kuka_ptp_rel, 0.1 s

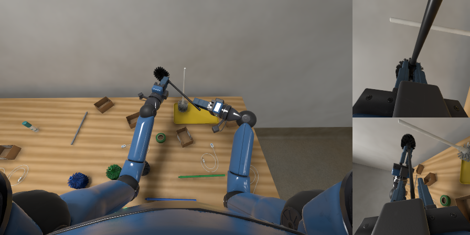R joints 11 4 118 71 -76 6, 546 -100 1131, 54 83 -15, 34 -38 -86, 30. L joints -12 12 99 19 -22 -109, 703 55 1129, 94 -33 1, 2 2 -100, 15. Torso joints 726. Base. Head 0 55. Camera 103 0 1641, 57 0 -82, 0 -100 0

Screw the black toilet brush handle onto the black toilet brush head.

R: PTP_REL {A1 -1.42, A2 -2.28, A3 3.28, A4 -4.62, A5 3.18, A6 -7.48}
L: GRIP(0.5)
